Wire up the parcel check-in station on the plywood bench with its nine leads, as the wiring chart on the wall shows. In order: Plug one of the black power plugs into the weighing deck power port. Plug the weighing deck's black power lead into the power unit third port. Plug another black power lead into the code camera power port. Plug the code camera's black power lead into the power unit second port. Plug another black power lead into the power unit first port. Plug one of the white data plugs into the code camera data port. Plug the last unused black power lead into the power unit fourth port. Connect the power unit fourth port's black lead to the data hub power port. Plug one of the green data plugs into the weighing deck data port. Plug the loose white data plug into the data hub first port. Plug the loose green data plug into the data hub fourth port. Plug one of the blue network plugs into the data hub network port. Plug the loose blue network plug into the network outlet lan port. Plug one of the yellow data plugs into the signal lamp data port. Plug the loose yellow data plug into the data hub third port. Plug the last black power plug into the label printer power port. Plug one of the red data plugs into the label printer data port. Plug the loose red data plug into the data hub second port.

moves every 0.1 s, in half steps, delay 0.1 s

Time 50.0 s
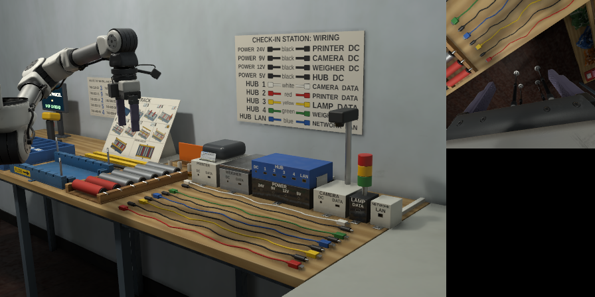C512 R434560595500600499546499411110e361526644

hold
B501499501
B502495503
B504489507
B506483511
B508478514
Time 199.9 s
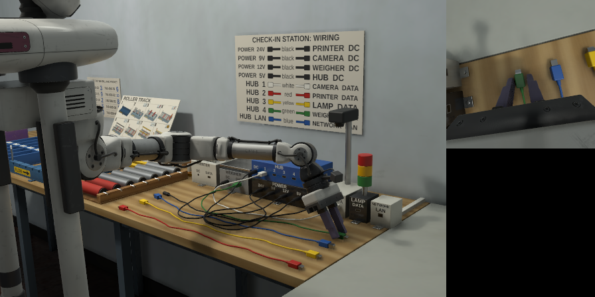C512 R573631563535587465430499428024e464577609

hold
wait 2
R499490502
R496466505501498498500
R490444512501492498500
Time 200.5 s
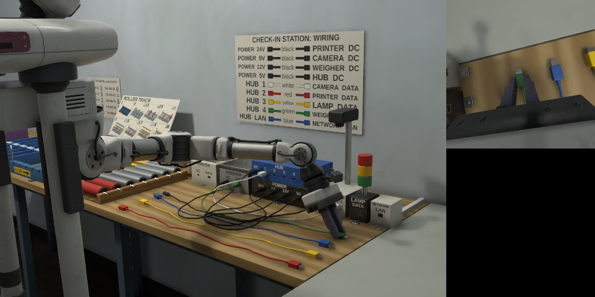C512 R573631563535587465430499428017e464577609

R479434524500482500500e469458524
R471442533498472499500
R470458538498466499500
R470472538500464500500
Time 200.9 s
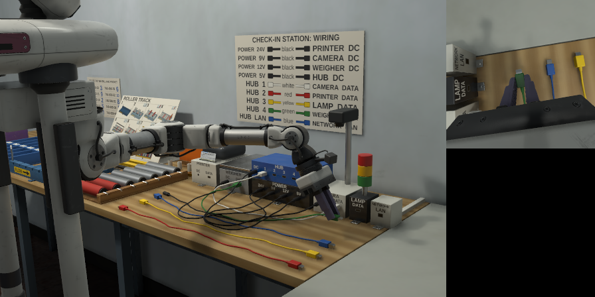C512 R569618567540586470440500420017e458570613

R470478538500464500500
R469482539500462500500e457472519
R471482541500462500500e460466516
R472482539500464500500
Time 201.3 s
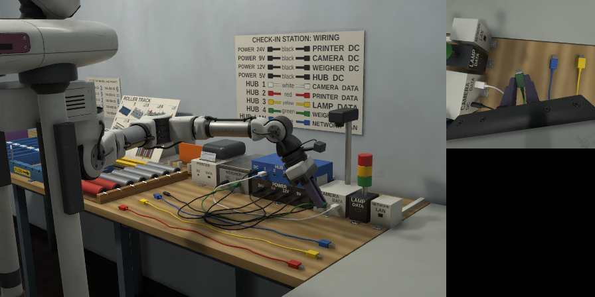C512 R563613574547586480460500408017e449565618

R470484538499464502500
R471484541500462500500
R471484541500462500500
R471488541500464500500e474478506
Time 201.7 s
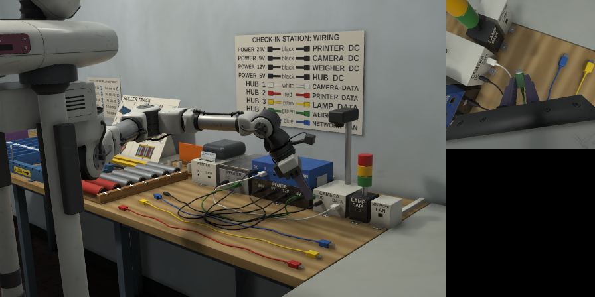C512 R557609583550586493487500401017e442559620

R472490542500464500500e475474505
R474492543500462500500
R474494543500462500500
R474494543500464500500
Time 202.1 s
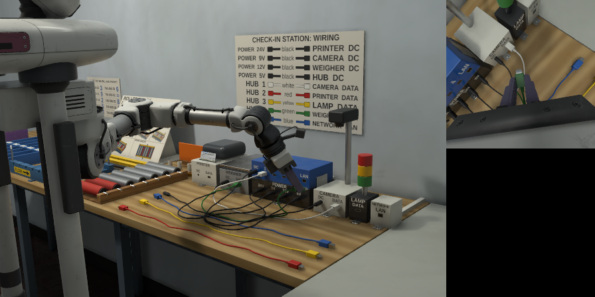C512 R550607593550586509518500402017e436555621

R474498546500464500500
R477502546500462500500e489486501
R477504546500462500500e493484499
R478506550500462500500
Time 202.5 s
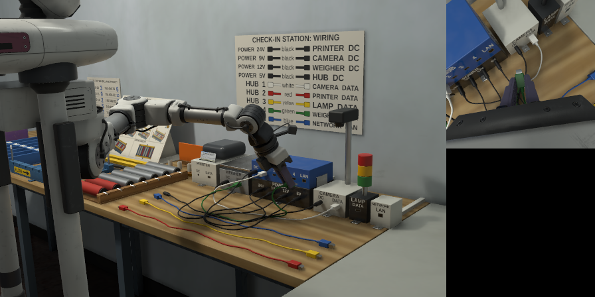C512 R545606602546586522544499410017e433553622

R482508555500462500500
R493510560502466501500
R510510562502474501500
R521512558500482500500e522502495
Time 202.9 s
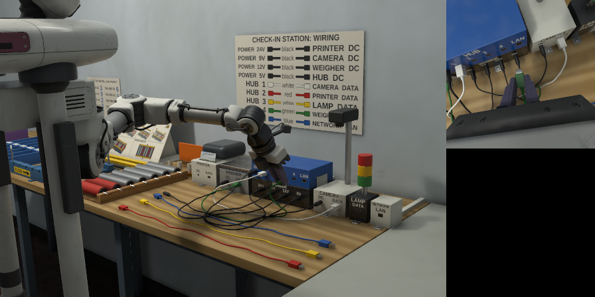C512 R541607612539586532564499423017e432552622

R526510546
R525506529
R514502515
R506500505
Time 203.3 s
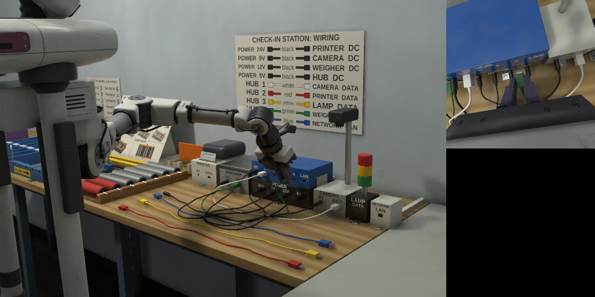C512 R546610624535586536572499431017e437553621

hold
hold
hold
R502500501
R505500504
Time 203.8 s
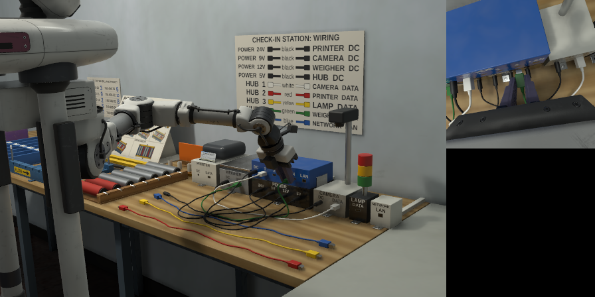C512 R547610624536586536572499430017e437554621

R508500507
R509500508
R509500508
R508500509
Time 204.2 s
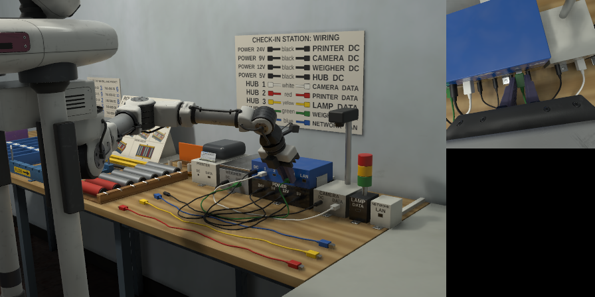C512 R549610626535586536572499430017e438554621

R509500511
R512500513
R514500515
R515500516
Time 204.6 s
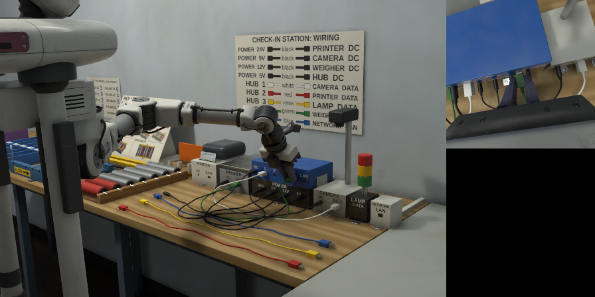C512 R550610627535587535572500430017e439555620

R514500515
R517500517
R520500523503500497500
R502502501503500497500
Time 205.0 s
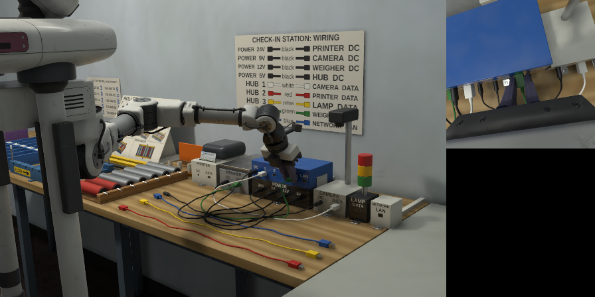C512 R550610627533588534572500430016e441555620

hold
hold
hold
hold
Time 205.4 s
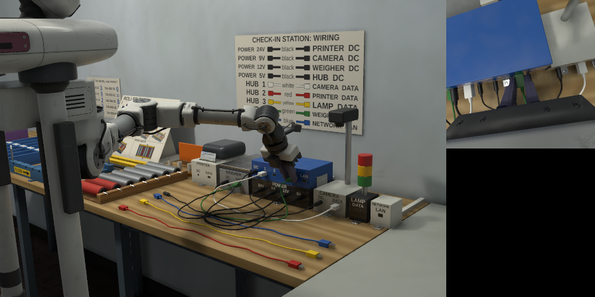C512 R550610627534587535572500431016e440555621

hold
R500500500501500498500
R498500499
hold
hold
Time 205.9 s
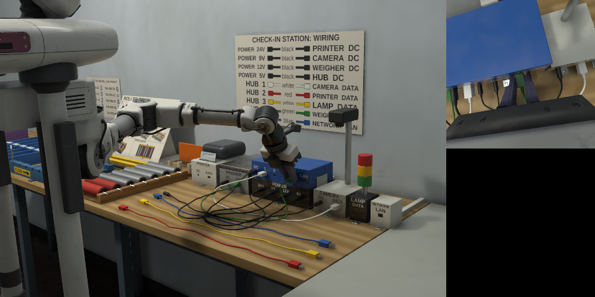C512 R550610627535586536572499431016e439555621

R498500499500500500510
hold
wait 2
R498498499
hold
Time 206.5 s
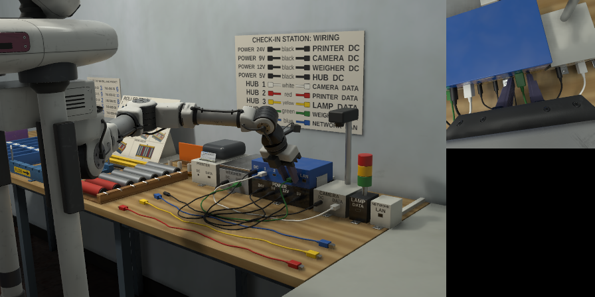C512 R550610627535586536572499431026e439555621

R495488493
R486468485502500501500
R481456470502506501500e484468500
R483458452499516502500
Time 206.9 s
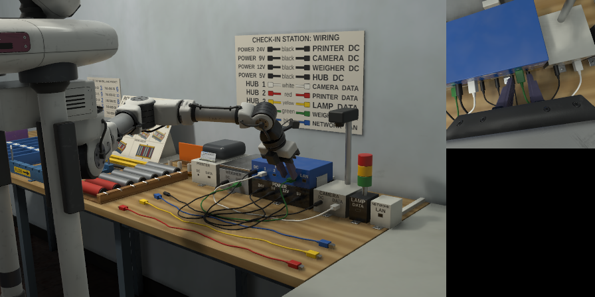C512 R548605625535586536572500430026e438554621

R490470441499528502500
R498490441500534500500
R504502443500538500500
R507508443499538502500e499508502
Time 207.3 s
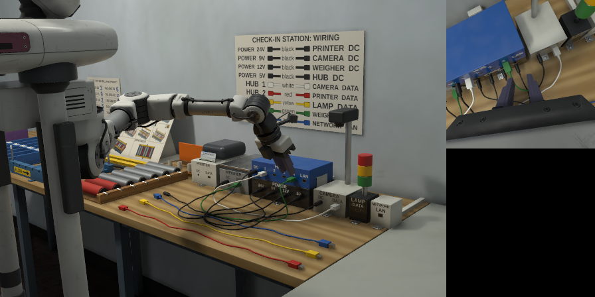C512 R546601613542586528556500417026e435550621

R508510441499538502500e499506502
R508510444500538500500
R508512444500538500500
R507512446500538500500
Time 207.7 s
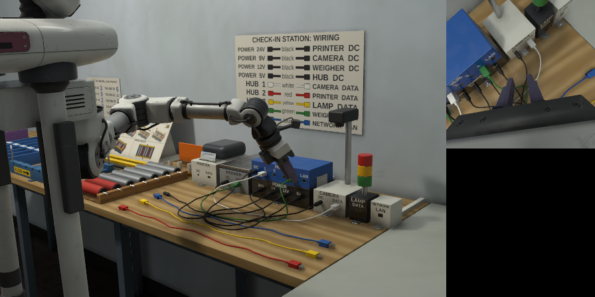C512 R548602602547587517534501406026e434552622

R508514444500538500500
R507514446499538502500
R507514446497538500500e508516499
R507516446498538499500e513514498
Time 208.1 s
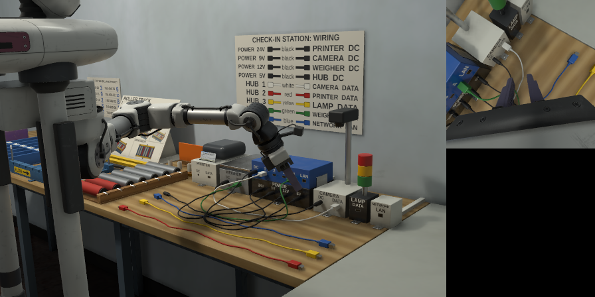C512 R549605591549587504507501400026e436557622

R509518447500538500500
R509518447500538500500
R507518446500538500500
R506518447500538500500
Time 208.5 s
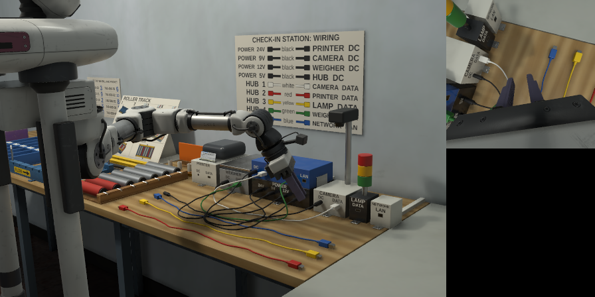C512 R551609579549587490479500402026e439560621

R507518446499538502500
R509518447499538502500e529520491
R511520444500538500500e534518487
R514526441500538500500e540522484
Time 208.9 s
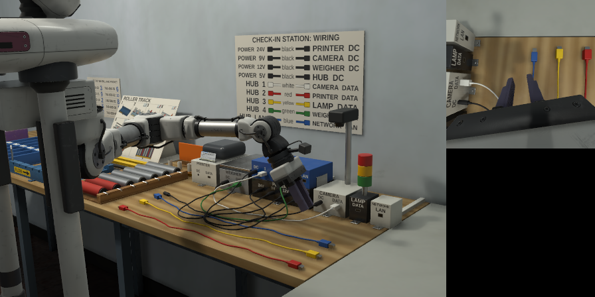C512 R552612568544587476452500412026e444565620

R518536439500532500500e545524481
R527546444500524500500e548526478
R529544454500516500500
R527536465
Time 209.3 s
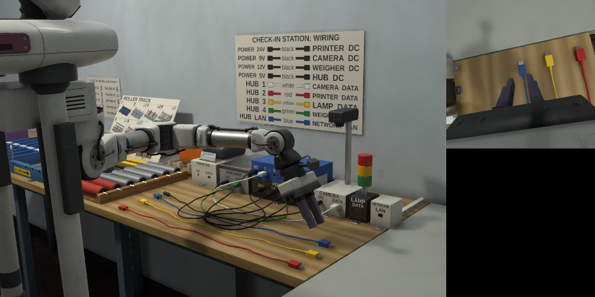C512 R557621554536587466432500427026e453570616

R520526477
R511512491
R504504498
hold
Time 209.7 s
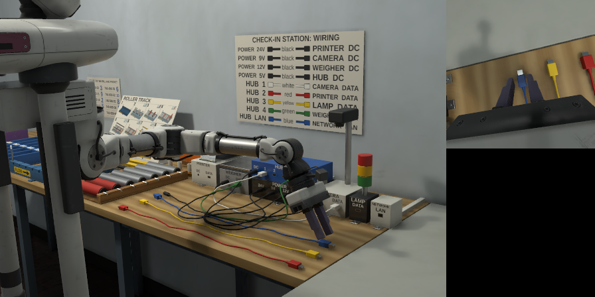C512 R561625550536587466431500428026e459573612

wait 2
R498502499
R497506500
R497510500
R497512500
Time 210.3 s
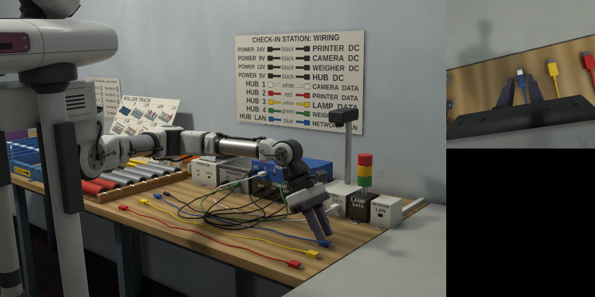C512 R561626550536587466431500428026e459574612

R497512500
R498512499
R500512500
R500512500
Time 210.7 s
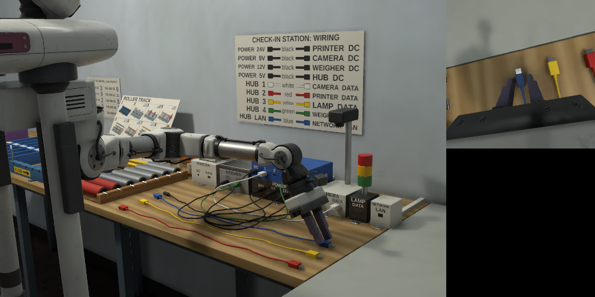C512 R560629550536587466431500428026e458575613

R500512500
R500512500
R500512500
R500500500
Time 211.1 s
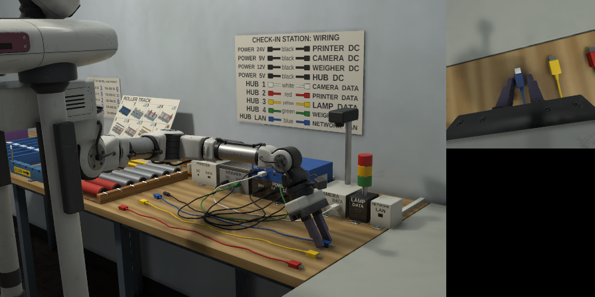C512 R560631550536587466431500428027e458577612

hold
hold
hold
hold
hold
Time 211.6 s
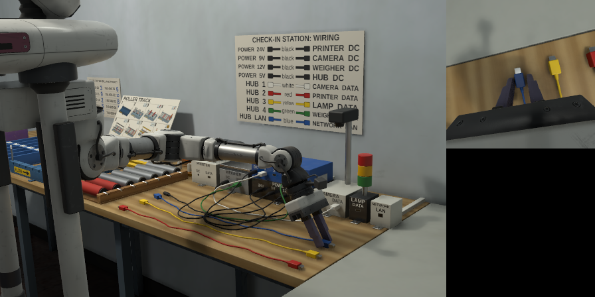C512 R560631550536587466431500428026e458577612

R500500500500500500473
hold
hold
hold
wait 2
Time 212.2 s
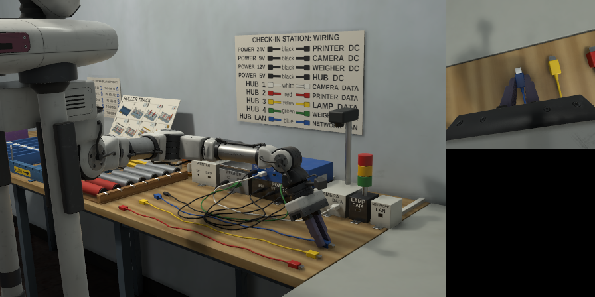C512 R560631550536587466431500428017e458577612

R500494500
R500470500
R500442503500498500500
R499424510500490500500e492456509
R498422517498480499500e488448511
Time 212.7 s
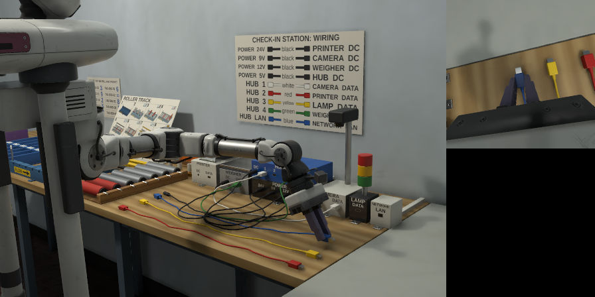C512 R560627550536587466431500428017e458574613

R498434527500472500500e482458511
R498452533500466500500e482466511
R500464537500462500500e482464508
R497474537500460500500
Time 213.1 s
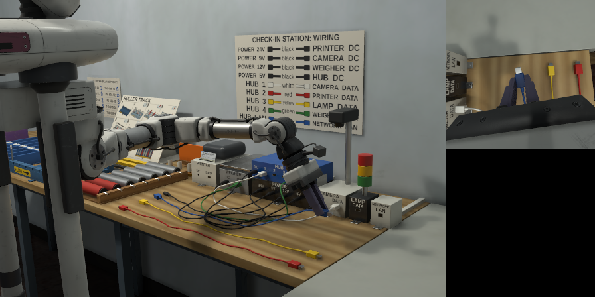C512 R560612554541587472444500417017e455565615

R497478537500460500500
R496478536500460500500
R496478536500462500500
R494480537500462500500e490470502
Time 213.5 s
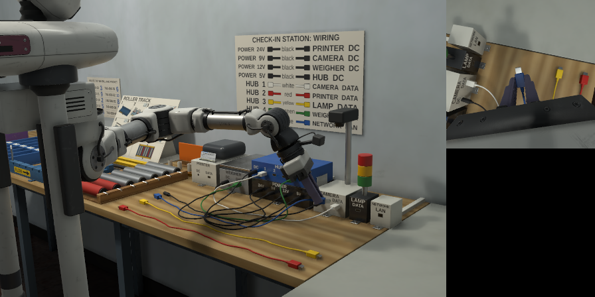C512 R559606562548587485470500405017e452559616

R496482539500460500500e490470502
R495484540500460500500e492472501
R493486542500462500500
R491486545501462498500
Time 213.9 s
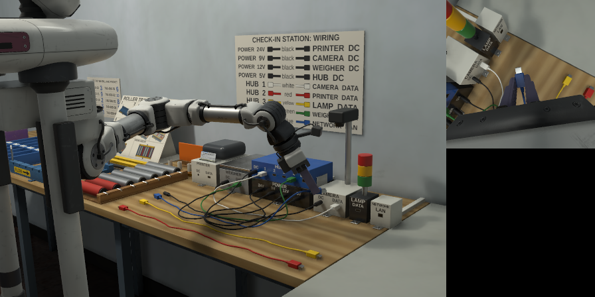C512 R558602571550587501502500400017e450553617

R487490546503460500500
R484496549502460501500
R483502554500460500500e487484502
R479508561500462500500
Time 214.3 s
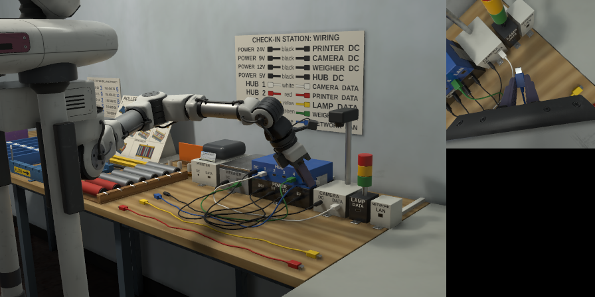C512 R555599581548587515530500405017e448550617

R473516569500462500500
R469526576500460500500
R469532582500462500500e477506509
R477532583500466500500e481506507
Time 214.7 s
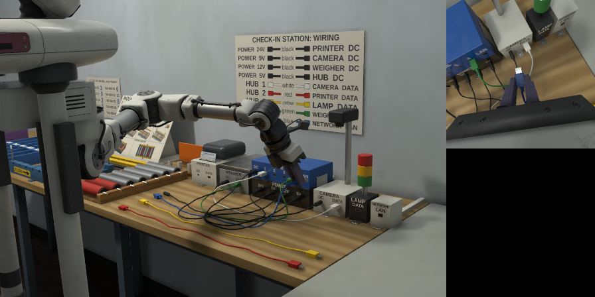C512 R550603595542587528556500417017e444550618

R496528578500474500500e495510503
R517522567500484500500
R530516552502492501500
R530508536
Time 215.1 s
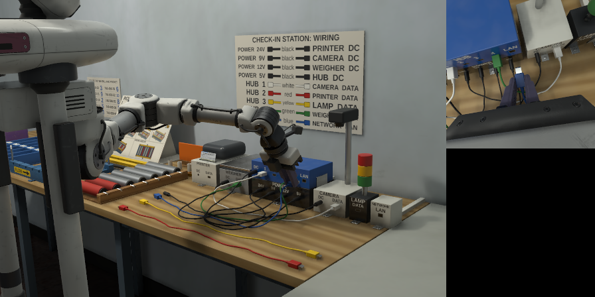C512 R549609612535587535571500430017e442552619

R518502518
hold
R502500501
hold
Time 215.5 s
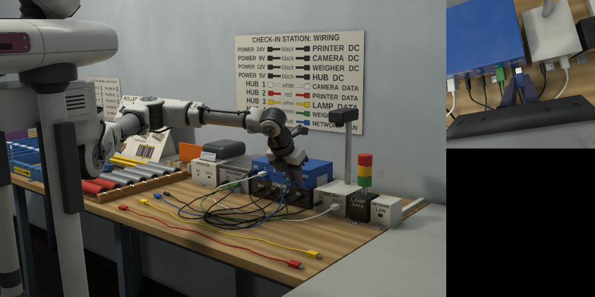C512 R553610617534587536572500431017e445554619

hold
hold
R500500500498500499500
R502500504
R506502508
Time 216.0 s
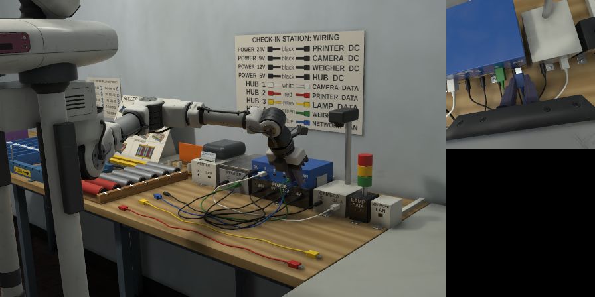C512 R553610617535587536572500431017e445554619

R508502509
R508500509
R508500509
R508500509
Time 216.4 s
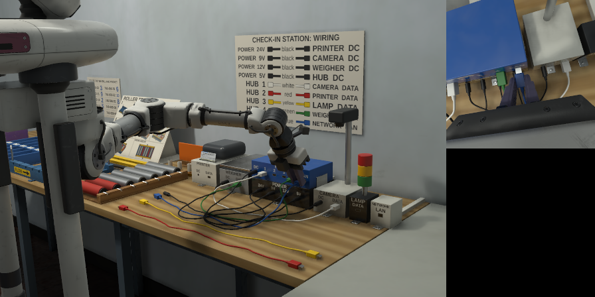C512 R555610618535587536572500431017e446555619

R509502511
R511502512
R511502512e508494497
R512502513
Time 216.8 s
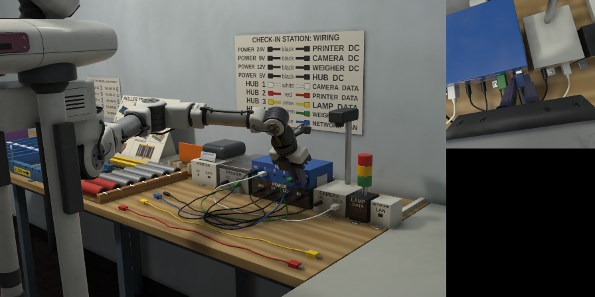C512 R556610620535587535572500430017e447555618

R514502517
R511502515
R516502519
R519502521
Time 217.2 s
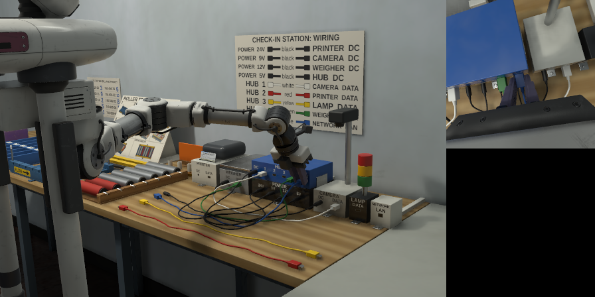C512 R557610620534588535572500431016e448555618

R502504501501500498500
R500504503503500497500
hold
R502502504
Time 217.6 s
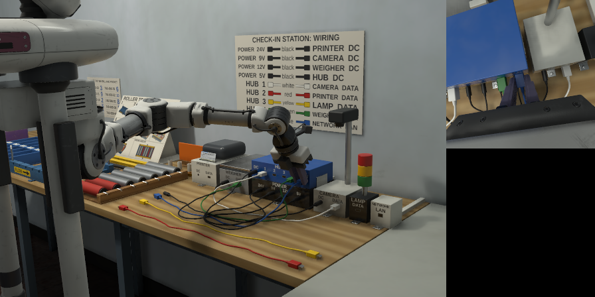C512 R557610620534587535572500430016e447555618

hold
hold
R499502502501500498500
R497502500
hold
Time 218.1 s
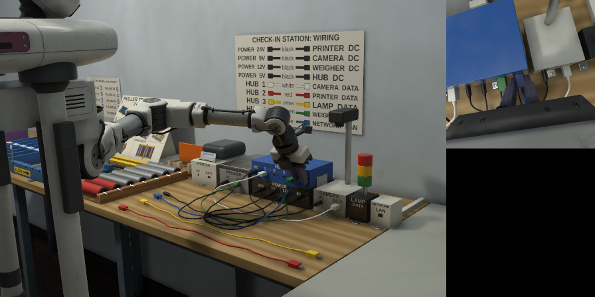C512 R557610620535587535572499430016e447555618

hold
R497502500502498501510
hold
hold
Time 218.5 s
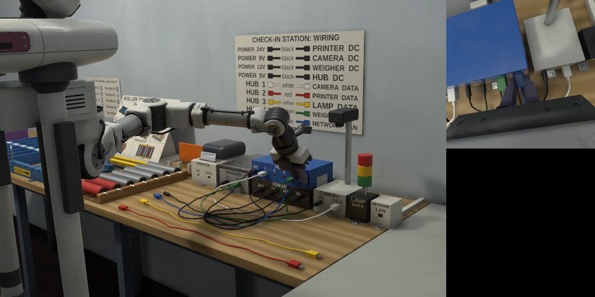C512 R557610620535586536572500431016e447555618

R497500500499500502500
R498500499
hold
R495488493
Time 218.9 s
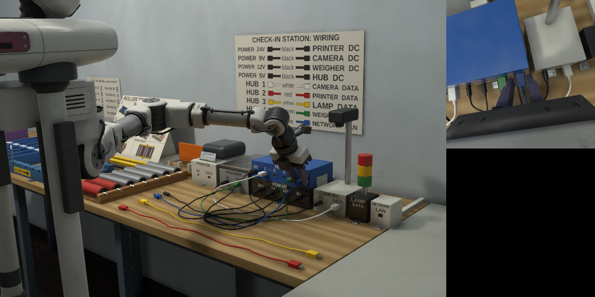C512 R556610620535587536572500431026e447555618

R486466485
R466454484500494500500e479466503
R441456492502486501500e459462507
R421470509502476501500e446470511
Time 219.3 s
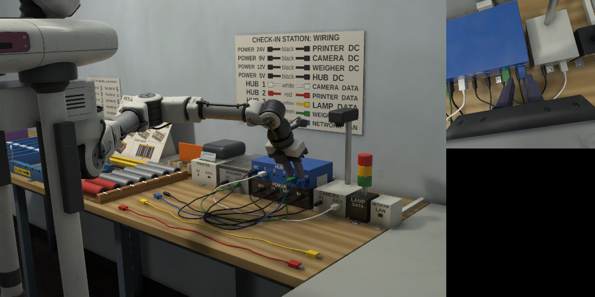C512 R551603618534587537574500433026e444551619

R406490527500466500500e434484515
R398502536500462500500e430488514
R395508539500462500500e430490511
R395510539500460500500e430492508
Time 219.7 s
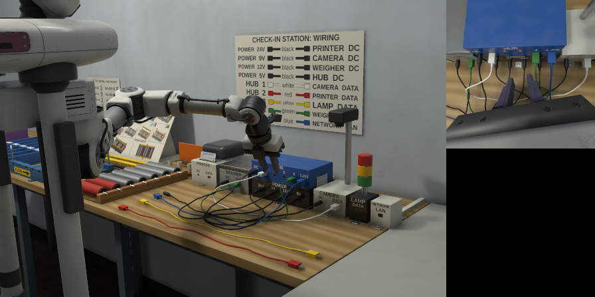C512 R532601623524586544588500452026e432547621

R394512541499460502500e432494505
R395514539499460502500e431500504
R395516539500460500500e431500501
R397518538500462500500e433502498
